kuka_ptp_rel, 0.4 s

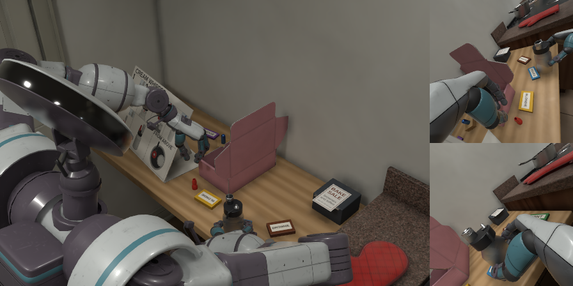R joints 79 15 -124 108 -12 -100 -162, 585 105 68, 73 56 -38, 61 -79 0, 59, tips 21 16 153, 29 96 155, 6 96 154. L joints 112 66 -125 96 114 -31 -37, 674 381 152, 0 1 -100, -66 75 1, 14, tips 21 -40 154, 34 -75 155, 9 -75 155. Torso joints 543. Base. Camera -280 -701 1299, 56 57 -60, 69 -72 -3

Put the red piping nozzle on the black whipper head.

R: PTP_REL {A1 0.15, A2 0.00, A3 0.05, A4 0.13, A5 0.00, A6 -0.13, A7 -0.09}
R: GRIP(44.7)
L: PTP_REL {A1 -11.51, A2 -4.33, A3 9.10, A4 -10.74, A5 15.00, A6 -11.43, A7 -32.61}
L: GRIP(27.4)
L: SET_index({index_x 0.5, index_y -4.0, index_z 1.1})
L: SET_middle({middle_x 0.0, middle_y -2.5, middle_z 0.3})
